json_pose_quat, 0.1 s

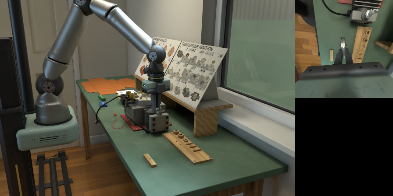R 446 -225 174, 0 2 -100, 98 19 1, 9. Base. Camera 42 -1212 539, 33 90 -29, 94 -35 0
{"arm": {"position": [0.446, -0.225, 0.174], "rotation": [0.005, -0.635, -0.773, -0.009], "gripper": 0.009}, "base": [0.000, 0.000, 0.000]}

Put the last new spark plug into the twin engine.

{"arm": {"position": [0.449, -0.176, 0.202], "rotation": [-0.039, -0.631, -0.774, 0.032], "gripper": 0.000}}
